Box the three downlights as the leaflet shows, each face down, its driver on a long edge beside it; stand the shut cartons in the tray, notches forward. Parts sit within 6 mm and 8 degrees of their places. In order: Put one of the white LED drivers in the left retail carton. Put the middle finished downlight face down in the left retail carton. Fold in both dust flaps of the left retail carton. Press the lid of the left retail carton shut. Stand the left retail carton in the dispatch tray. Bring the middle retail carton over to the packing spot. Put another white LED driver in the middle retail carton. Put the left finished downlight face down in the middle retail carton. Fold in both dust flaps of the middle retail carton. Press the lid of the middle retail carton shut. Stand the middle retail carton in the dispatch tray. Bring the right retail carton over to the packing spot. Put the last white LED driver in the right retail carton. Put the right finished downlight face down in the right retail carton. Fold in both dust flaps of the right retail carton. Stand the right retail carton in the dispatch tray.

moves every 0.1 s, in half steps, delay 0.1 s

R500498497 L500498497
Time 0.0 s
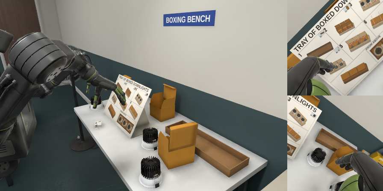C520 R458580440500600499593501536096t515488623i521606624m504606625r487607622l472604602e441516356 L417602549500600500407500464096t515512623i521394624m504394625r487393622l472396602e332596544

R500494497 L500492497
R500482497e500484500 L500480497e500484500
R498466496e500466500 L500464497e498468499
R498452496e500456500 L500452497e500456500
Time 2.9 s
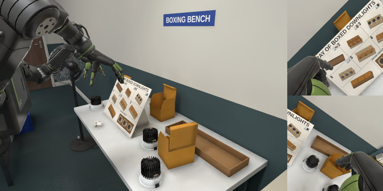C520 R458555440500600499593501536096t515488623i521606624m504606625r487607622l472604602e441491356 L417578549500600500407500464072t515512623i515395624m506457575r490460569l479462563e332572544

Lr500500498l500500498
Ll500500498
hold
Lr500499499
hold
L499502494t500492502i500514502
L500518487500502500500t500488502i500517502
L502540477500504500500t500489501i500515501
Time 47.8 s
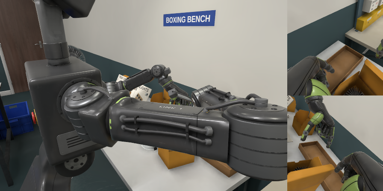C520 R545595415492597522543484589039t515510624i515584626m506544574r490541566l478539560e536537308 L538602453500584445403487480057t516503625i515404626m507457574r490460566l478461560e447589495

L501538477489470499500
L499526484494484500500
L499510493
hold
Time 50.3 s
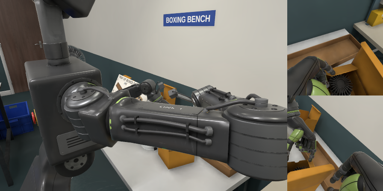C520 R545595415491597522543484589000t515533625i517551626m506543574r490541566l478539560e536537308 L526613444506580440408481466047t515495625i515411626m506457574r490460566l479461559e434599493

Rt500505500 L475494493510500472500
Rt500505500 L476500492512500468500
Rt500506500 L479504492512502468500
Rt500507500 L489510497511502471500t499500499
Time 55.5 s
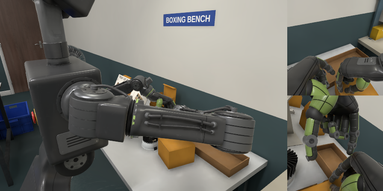C520 R532625450491597523543483588000t512539623i519555625m506543574r490540566l478539560e546559347 L525607456520581445406500466052t515498624i515407624m506456577r490460567l479461560e425595499

Rt502499501i498503500 Lt499533487i505468486m497436538r496456547l496480540
Ri498503500 Lt499528485i505473485m499422521r496420534l492439539
Rt502497500i499498499m500500499l501500499 Lt501517487m500443501r498424510l490419510
Rt503498500i500496499m500500497r500500498l501500498 Lt501507492m501474493r502457494l493438487
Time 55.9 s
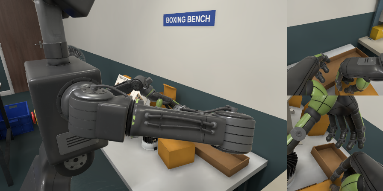C520 R532625450491597523544483588000t512539623i517558625m506543574r490540566l479539560e546559347 L525607456520581445406500466096t514534610i521372608m504380613r486389614l471406604e425595499

Rt502499500r500500497l501500497 Lm500490495r502483492l499473483
Rt502499501m500500497 Lr501491495l501491491
Rt502508498i501491496m500500497r500501498l500501498 Ll500495494
Rt505524490i504476488r500501498l500501498 L499498499r500497498
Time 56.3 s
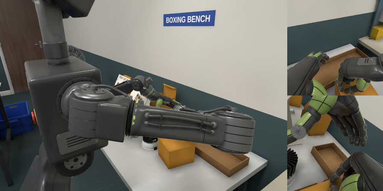C520 R532625450491597522543483589000t514540622i517552624m506544570r490540563l479539557e546559347 L525607456520581445406500466096t515536606i521370607m504370608r487370605l470376585e425595499

Rt507536478i507465476m500500497r500500497l500500498 Lm500499500
Rt506531481i507470480m500500497r500500497l500500498
Rt505523487i505478486m500500497l500501498
Rt506514493i504486492m500500497r499501497l500501498
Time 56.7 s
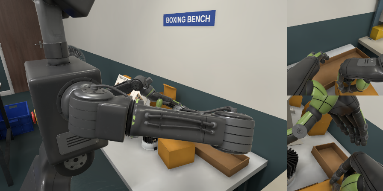C520 R532626450491597522543484589000t510545620i517549623m506544567r491541560l479540554e546559347 L525607456520581445406500466096t515536606i521370607m504369608r488369604l469376585e425595499

R499498499t505505497i502494497m500500497l500501498
Rt504498500i501502501m500500497r500501497l500501498
R499494499t503494502i501506503m500500497l500501498
R499486499i500505502m500501500r500501499l500500499
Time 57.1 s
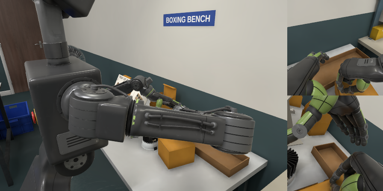C520 R532625450491597522543484589000t513540621i518553624m506544563r490542556l478542551e546559347 L525607456520581445406500466096t515536606i521370607m504369608r488369604l469376585e425595499

R500472494t501500500i501500500m500500503r500500502l501499502
R502456490t502519492i503481490m500500504r500500503
R505440479497502500500t505534481i506467479m500500502r500500502
R512426462496506498500t506533480i509469479m500501499r499501499l500501499e505438466
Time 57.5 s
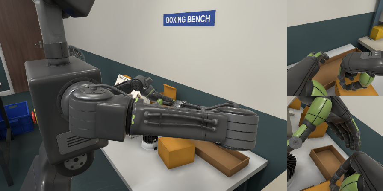C520 R533617448491597522544484588000t513543621i517550623m506544566r490542559l479541553e547553344 L525607456520581445406500466096t515536606i521370607m504369608r488369604l469376585e425595499

R518416449494508497500t505524487i507477486m500500497r499501497l500500498 L497498497501502499500
R521412440490510498500t505514492i505485491m500500497l500501498 L499500493503510500500
R524412437489512497500t505506497i504493497m500500497r500501498l500501498 L501502486508520500500
R524412437489514497500t503498500i502501501m500501497r500501498l500501498 L504506480516536499500
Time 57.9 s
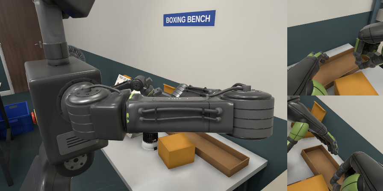C520 R537600437495598518549487586000t511544620i517550622m506544563r490543556l478542551e547542336 L525607455517582445404500471096t515536606i521370607m504369608r488369604l469376584e425595500

R525410435487516498500t502492502i501507503r500501498l500501498e480438448 L506508473521550500500
R525408435486516499500i498507503m500500501r500500501l500499501 L504508472524558497500
R523410436486514499500t501498501i499501500m500499504r500499503l501498503 L503506473525560491500l500499499
R523410436487514498500t503519493i502480490m500499505r500499504l501498504 L501506475525562488500
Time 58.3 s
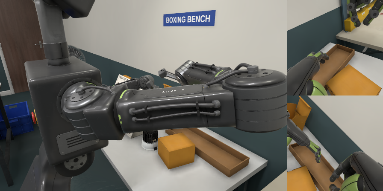C520 R543581423498600510559493580000t514536621i519557626m506545562r490543555l478542550e542529324 L525610450499590456401504510096t515536606i521370607m504369608r488369604l469376584e433591501

R524410438487512498500t505534482i506466478l501499502 L500506476523562487500
R524414440489512499500t505532481i508470479m500501499r500500499l500501499 L500506476521562484500
R518426449492510500500t505523487i507477486m500500497r500501497l500501498e479476471 L500508476518562481500
R515444462494506500500t505513493i505485492m500500497 L500510476515564478500
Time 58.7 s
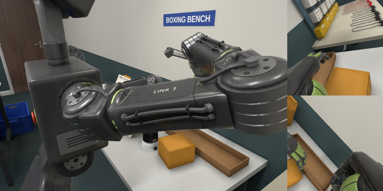C520 R548563409500600502566499575000t511545618i517550622m506545565r490542558l478541552e537523314 L525612445493596474417509555096t515536606i521370607m504369608r488369604l469375583e441587499

R508466476t505504498i504493497m500501497r500501498l500501498 L498508477514562477500
R502484490497502500500t503497501i502501501m500501497r500501498 L497510476511560476500
Rt502491503i501508504r500501498l500501498 L497510476507554478500
Rt500492502m500500502r500500501l501500501 L497508481504538483500
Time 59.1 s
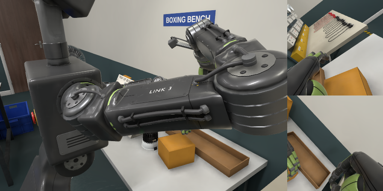C520 R550557405500600500568501573000t513540620i520553624m507545560r490544554l478543550e534521311 L526615439502599486457514589096t515536606i521370607m504369608r488369604l469375583e449587495

Rt501499500i499501500m500499505r500499503l501499503 L498504489502522490500
Rt503519492i502479489m500499506r500498504l501498504 L497500494502510496500
Rt506534483i507466478m500499503 L497498500
Rt506532482i508470479m500500499r500500499l500500499
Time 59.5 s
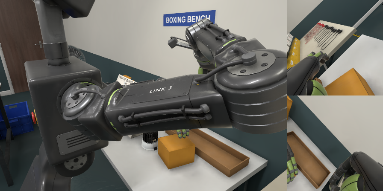C520 R550557405500600500568501573000t514542619i517550622m507544566r490542558l478541553e534521311 L526616438505599487467514593096t515536606i521370607m504369608r488369604l469375583e451587494

Rt505523488i507478486m500500497r500501497
Rt505513493i505485492l500501498
Rt505504498i504493497m500500497r499501498l500501498
R497498503t504496501i503501501r499501498l500501498 L496498501
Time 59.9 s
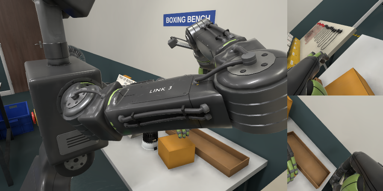C520 R550557405500600499568501573000t511545618i517550622m507544563r490543556l478542551e534521311 L526616438505599487467514593096t515536606i521370607m504369608r488369604l469375583e451587494

R496498504t502490503i501508504m500501497
Rm500501501r500500501l501500501 L497498503
Rt501498501i499501500m500500504r500499503l501499503
Rt503519492i502479489m500499505r500499504l501498504
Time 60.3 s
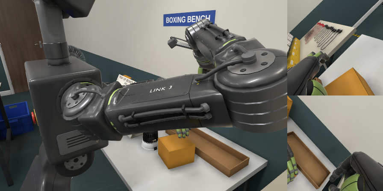C520 R550557405500600499568501573000t513536621i519557626m507545563r490543556l478542551e535521311 L526616438505599486467514593096t515536606i521370607m504369608r488369604l469375583e450587494

Rt506535482i507465477 L497498500
Rt506533480i509469477m499500500r500501500l501500500
Rt505525486i507476484m500500497r500501497l500501498
Rt506515492i506483491
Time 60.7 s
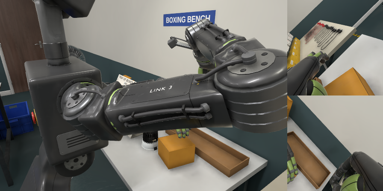C520 R550557405500600499568501573000t510546618i517549622m506545565r490543557l478541552e535521311 L526616438505599487466514593096t515536606i521370607m504369608r488369604l469375583e450587494

Rt505506497i504491496m500500497r500501498l500501498
Rt504498500i503499500m500501497r500501498l500501498
Rt503491502i501507503r500501498
Rt501489503i496510504m500501500r500500499l501500500
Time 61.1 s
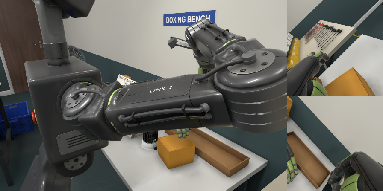C520 R550557405500600499568501573000t512543618i521551623m506545561r490544555l478542550e535521311 L526616438505599487467514593096t515536606i521370607m504369608r488369604l469375583e450587494

Rt501493503i498506503m500499504r500499503l501499502
Rt502515494i502483492m500499505r500498504l501498504
Rt505533484i506466479
Rt506535480i502467475m500500501r499500500l500500501
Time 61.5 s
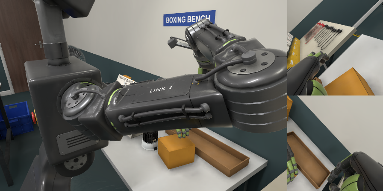C520 R550557405500600499568501573000t513549616i522542619m506544565r490542558l478541553e535521311 L526616438505599487467514593096t515536606i521370607m504369608r488369604l469375583e450587494

Rt505519490i501485490m500500497r500501497l500501498
Rt506505498i503497499
Rt505497503i501507505m500501497l500501498
Rt504491506i500512506m500501497r500501498l500501498
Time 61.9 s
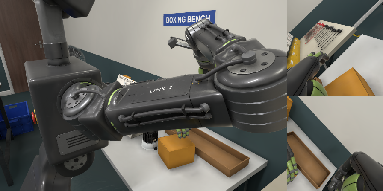C520 R550557405500600500568501573000t510555614i520536615m506545563r490543556l478542551e535521311 L526616438505599487467514593096t515536606i521370607m504369608r488369604l469375583e450587494

Rt503484508i500518508r500501498
Rt501481508i499519508m500500499r499501499
Ri499515506m500499503r500499502l501499502
Rm500498505r500498504l501498504
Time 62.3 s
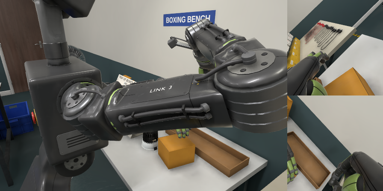C520 R550557405500600500568501573000t511539622i519554623m506546561r490543555l478542550e535521311 L526616438505599487467514593096t515536606i521370607m504369608r488369604l469375583e450587494

Rt503507498i502492497m500498506r500498505l501498504
Rt504527488i504474487
Rt507538478i506464476m500501500r500501500l500501500
Rt506528484i506474483m500500497r500501497l500501498
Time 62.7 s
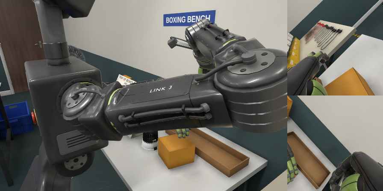C520 R550557405500600500568501573000t508547619i518544619m506544567r490542559l478540553e535521311 L526616438505599487467514593096t515536606i521370607m504369608r488369604l469375583e450587494

Rt507517491i505487492m500500497 L497500500
Rt505499501i501508505m500500497r500501498l500501498 L497508500
Rt504492505i500514508r500501498l500501498 L497520500
Rt503485508i500519509m500500497r500501498l500501498 L496536501
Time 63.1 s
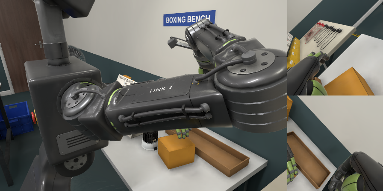C520 R550557405500600500568501573000t510554616i519536614m506545564r490543556l478542551e535521311 L526617438504599487467514593096t515536606i521370607m504369608r488369604l469375583e450587494

Rt501482508i500519508m500501498 L496546501
Rt501485506m500500501r500499502l501499502 L497550500
Rm500499504r500499503l501499503 L499548501e496512493
Rt502508497i501492497m500499505r500498504l501498504 L499540501
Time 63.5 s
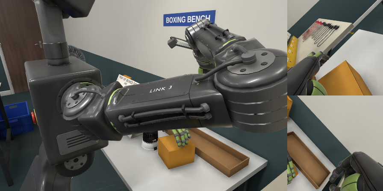C520 R550557405500600499568501573000t512538624i520555623m506545563r490543556l478542551e535521311 L526628438504599486467514593096t515536606i521370607m504369608r488369604l469375583e448591492

Rt504527487i504474487 L499528501
Rt507538476i506465476m500500501r500500501l500500501 L497514500
Rt507528483i506474484m500500497r500501498l500501498 L497506500
Rt507513493i504491495
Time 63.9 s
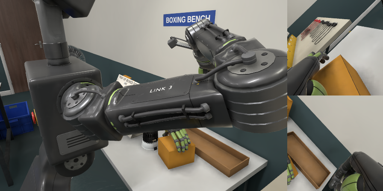C520 R550557405500600499568501573000t509555615i521534612m506544566r490542559l478540554e535521311 L526633438504599487467514593096t515536606i521370607m504369608r488369604l469375583e448593491

Rt505498503i501509507m500500497r500501497l500501498
Rt504492506i500514508m500500497l500501498 L496498501
Rt503485508i500519509r499501498l500501498
Rt501482508i500519508m500500498
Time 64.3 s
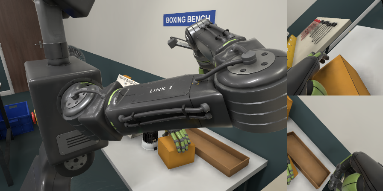C520 R550557405500600500568501573000t511553618i520540617m506545563r490543556l478542551e535521311 L526634438505599487467514593096t515536606i521370607m504369608r488369604l469375583e448593491

Rt501485505i500514505m500499501r500500501l501499501
Rt502490503m500499503r500499503l501499503
Rt502510496i501490496m500499505r500498504l501499504 Lt500496505i500505505m500506505r500505504l502504505
Rt505528486i504473486r500499503
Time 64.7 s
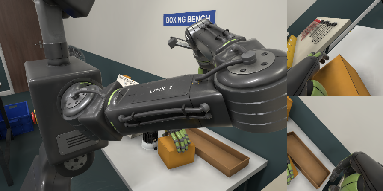C520 R550557405500600500568501573000t512539624i521553622m506544565r490542558l478541553e535521311 L526634438505599487467514593096t515535607i521371608m504371609r488370605l470376584e447593491

Rt507537476i505466477m500500501r500500501l501500500 Li500506505m500506504r500505504l502505505
Rt507529482i505474483m500500497r500501497l500501498 Lt500497502i500507505m500505504r500504504l501505505
Rt507512493i504493496r500501497 Lt500497502i500507505m500505504r500504504l501504504
Rt505500502i501508506m500501497l500500498 Lt500497502i500506504r500504504
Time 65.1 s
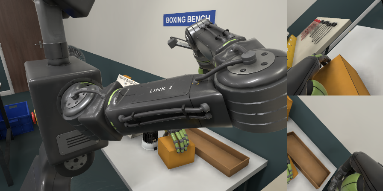C520 R550557405500600499568501573000t509557614i521531611m506545565r490542557l478542552e535521311 L526634438505599487467514593096t515531612i521379615m504378616r488376611l471382592e447593491

Rt504493506i501513508r500501498l500501498 Lt500497502i500501500m500505503r500505504l500503503
Rt503486508i501518509m500501497r500501498 Lt500497502m500505503r500506504l500504504
Rt500481508i500518508 Lm500505504r500506504l500504504
Rt500485506i499513505m500499501r500500501l501499501 Lt500503498m500504503r500506504l500505504
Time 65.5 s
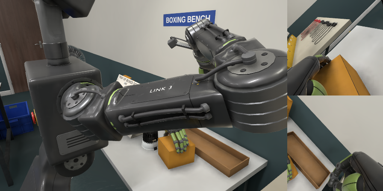C520 R550557405500600500568501573000t510548621i521546620m506547562r490543555l478543550e535521311 L526634438505599486467514593096t516527614i521380615m504383619r488382615l472387596e447593491

Rm500498503r500499503l501498503 Lt500493504i500505503m500502500r500503501l500502502
Rt502504498i500496498m500498505r500498504l501498504 Lt500480509i500511505m500505500r500506502
Rt504524488i503478489 Lt501469512i500516506m500508501r500507502
Rt507536477i506466478m500500501r500500501l500500501 Lt501473509i499515505m500510502
